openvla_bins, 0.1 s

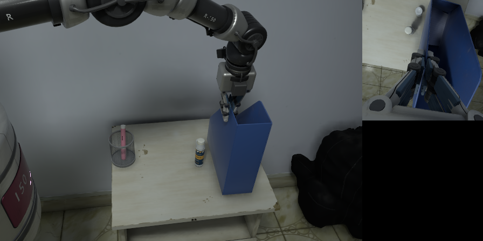R 130 -26 959, -5 66 75, 99 -6 12, 3. Camera 872, 3 -76 -65

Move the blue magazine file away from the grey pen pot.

128 128 128 128 128 128 0
